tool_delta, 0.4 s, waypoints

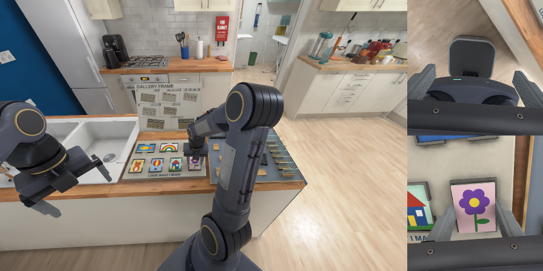R -44 603 465, -9 99 6, 99 9 5, 55. L -308 363 180, 0 100 0, 64 0 77, 110. Base. Head -50 42. Camera 645, 0 67 74, 100 0 0

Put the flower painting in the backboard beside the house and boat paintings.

R501500509491493500515 L500500500500500500500 B500500500 E500500
